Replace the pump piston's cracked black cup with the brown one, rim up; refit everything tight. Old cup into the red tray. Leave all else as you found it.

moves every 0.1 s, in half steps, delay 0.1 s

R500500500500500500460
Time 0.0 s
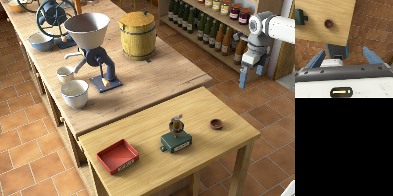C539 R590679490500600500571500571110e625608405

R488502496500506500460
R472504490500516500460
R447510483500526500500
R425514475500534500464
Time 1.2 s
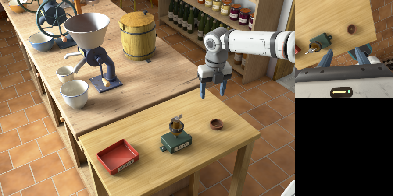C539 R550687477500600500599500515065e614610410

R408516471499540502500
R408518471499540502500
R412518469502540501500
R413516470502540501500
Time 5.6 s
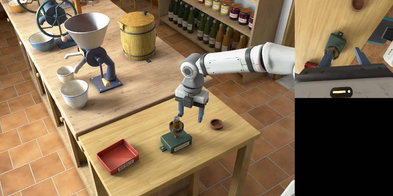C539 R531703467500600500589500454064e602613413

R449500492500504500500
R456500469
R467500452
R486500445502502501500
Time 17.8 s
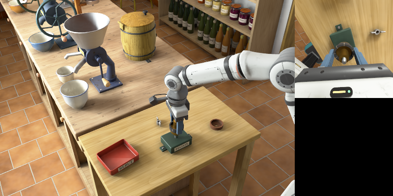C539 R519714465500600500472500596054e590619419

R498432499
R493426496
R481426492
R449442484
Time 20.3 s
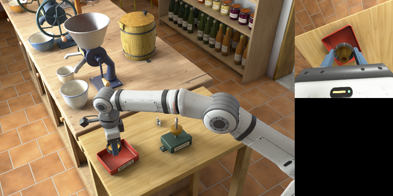C539 R460722446500600500472500596054e548655419

R506560502
R503548500
R501528498
R501510498
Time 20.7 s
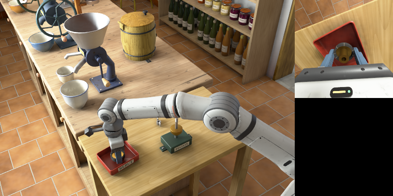C539 R461734447500600500472500596054e548655419

hold
hold
R500502500500500500510
hold
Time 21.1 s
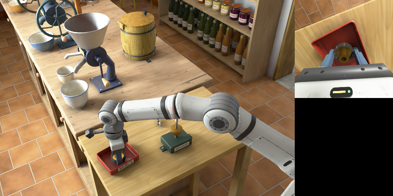C539 R462735447500600500472500596054e548655419

hold
hold
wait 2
R500484500
R503472500
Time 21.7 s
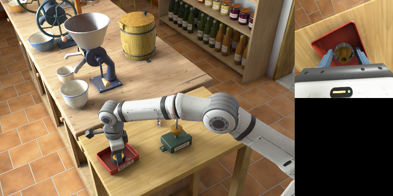C539 R462736447500600500472500596064e548655419

R503470500
R503480500
R500488500
R500494500
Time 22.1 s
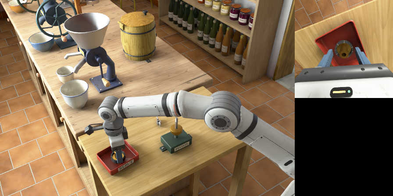C539 R462731447500600500472500596064e549654419

hold
R500500500500500500460
R500500500500500500460
R500500500500500500460
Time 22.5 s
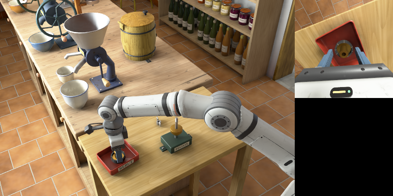C539 R462730447500600500472500596062e549654419

R500500500500500500460
R502500501500500500466
hold
hold
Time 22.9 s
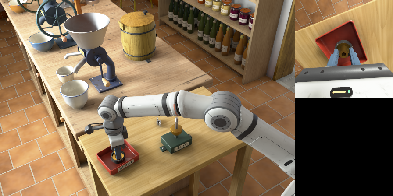C539 R462730447500600500472500596026e549654419

hold
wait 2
R498482499
R500464500
R505438504
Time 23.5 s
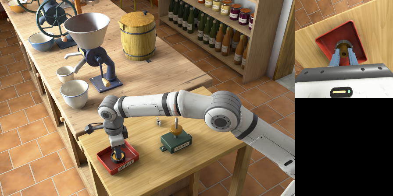C539 R462730447500600500472500596023e549654419

R515426513
R536436535499500502500
R560460556
R576482575499500504500
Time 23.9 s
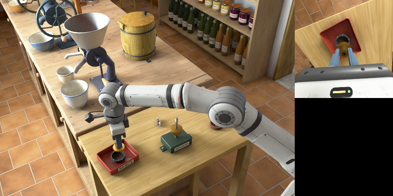C539 R465717450500600500472500596023e553649420

R582492580498500506500
R584498581498500506500
R584498581498500506500
R587498576499500504500
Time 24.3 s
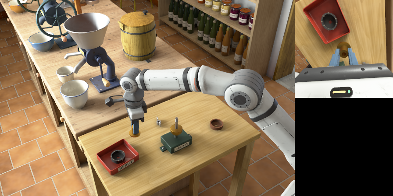C539 R481715466496600498472500596023e565638426

R592498570501500506500
R599498562499500507500
R601498554498500506500
R607498543498500506500
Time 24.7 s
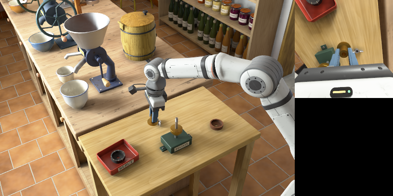C539 R499715480491600498472500596023e577630430

R610498533499500504500
R614498521499500504500
R615498514498500506500
R616498507498500506500
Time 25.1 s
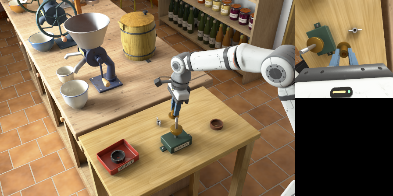C539 R521715488487599496471500596023e591622430

R617498502498500506500
R617498500499500504500
R612502499499500504500
R601520500497500503500
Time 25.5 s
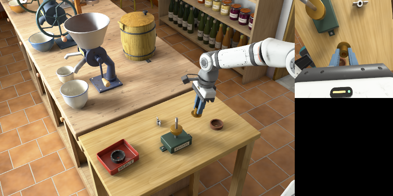C539 R545715489482598495472500596023e605616425

R582538500497500503500
R551544500
R521536499
R504520498
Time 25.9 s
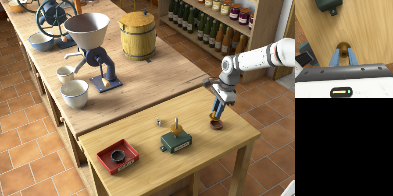C539 R562721489480598494472500596023e612614424

hold
hold
hold
R500500500
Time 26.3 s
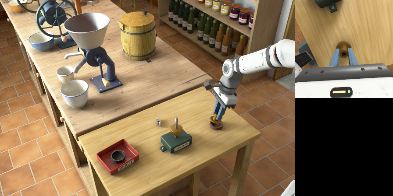C539 R562724489480598494472500596023e612614425

R503504500
R506508499
R506508499
R506508499
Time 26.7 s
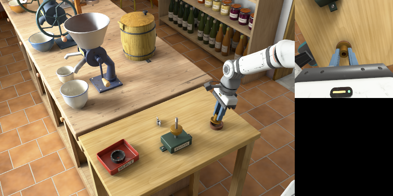C539 R563725489480598494472500596023e612614425

R504510501
R502512501
R502510501
R503508500501500496500
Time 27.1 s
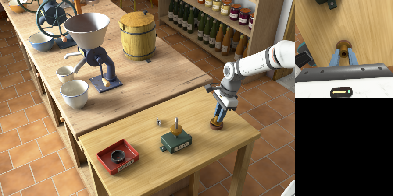C539 R564727489480598494472500596023e611615427

R504506501504500493500
R502508501504500485500
R500508500505500481500
R497508500506500479500
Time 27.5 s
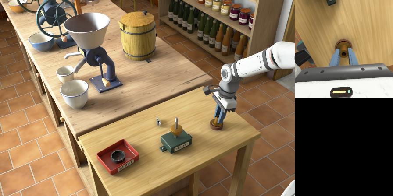C539 R564729489487599496472500596023e610615427

R498508499506500479500
R498508499505500484500
R498510499
R498506499
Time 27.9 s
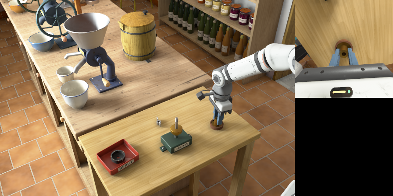C539 R564731489500600500472500596023e606616428

hold
hold
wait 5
R500500500500500500540
R500500500500500500540
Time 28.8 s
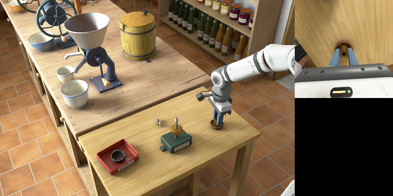C539 R563731489500600500472500596023e606616428

R500500500500500500540
R500498500500500500533
hold
hold
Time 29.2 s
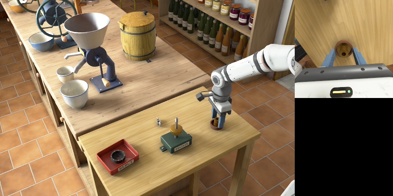C539 R563731489500600500472500596056e606617428

hold
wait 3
R500514500
R500526500
R500528500
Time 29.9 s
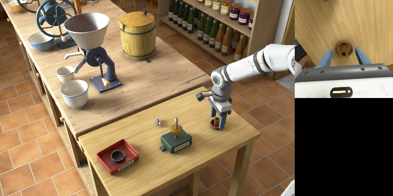C539 R563732489500600500472500596066e605617428

R500516500
R500506500
R500502500
R500500500500500500479
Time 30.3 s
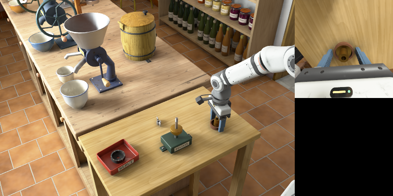C539 R563736489500600500472500596066e604618430

hold
hold
hold
hold
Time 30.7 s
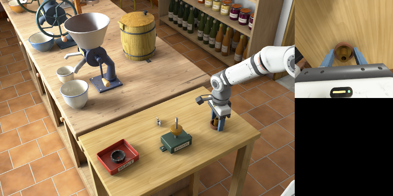C539 R563736489500600500472500596053e604618430

hold
R500480500
R500458500
R497426497
R494404495
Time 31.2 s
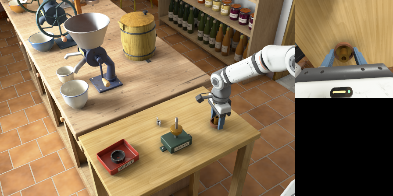C539 R563732489500600500472500596053e605617428

R484390492
R473392486
R455404476
R438416468
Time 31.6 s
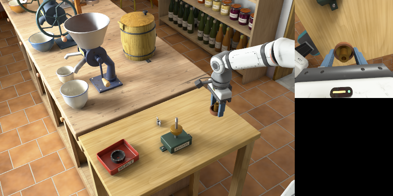C539 R560712487500600500472500596054e610613420

R422436460
R410456455
R404480450
R402494449
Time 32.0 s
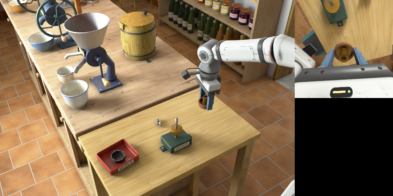C539 R546698480500600500472500596054e607612416

R402502449
R407504453
R425504462
R449502474
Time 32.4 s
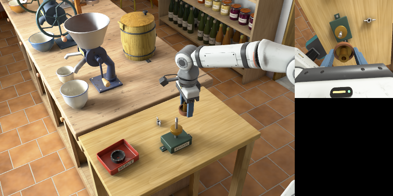C539 R526698469500600500472500596054e598615416

R476500485
R492500494
hold
hold
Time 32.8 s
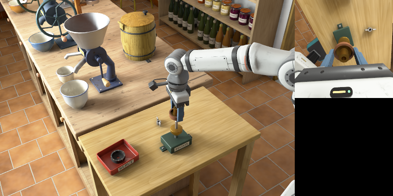C539 R519698465500600500472500596054e594616416

R500498500500502500500
hold
R500502500
R502508501
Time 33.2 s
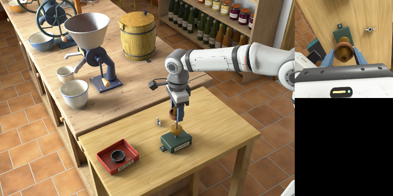C539 R519698465500600500472500596054e594616416

R502510501
R500510500
R500508500
R500508500
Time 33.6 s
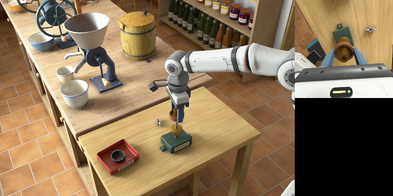C539 R519700466500600500472500596054e594617416

R500510500
R501510498
R501510498
R500508500
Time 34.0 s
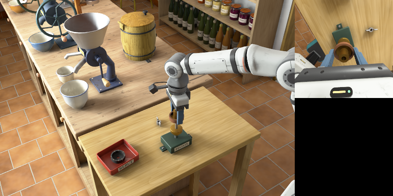C539 R519702466500600500472500596054e593617417

hold
hold
hold
R501516498
